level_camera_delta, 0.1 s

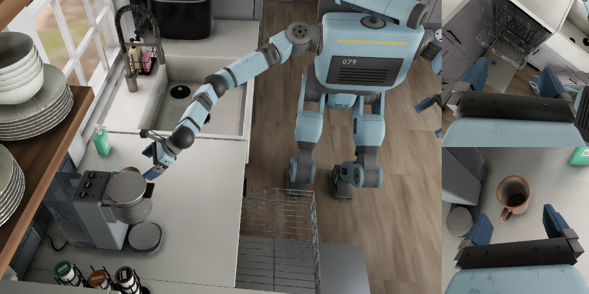R -275 1002 839, -76 64 -12, -16 0 99, 94. L 625 808 838, -79 59 -17, -28 -10 95, 94. Camera 2049, -2 74 68, 100 2 0

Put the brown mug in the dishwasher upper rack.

R500500500500500500500 L500500500
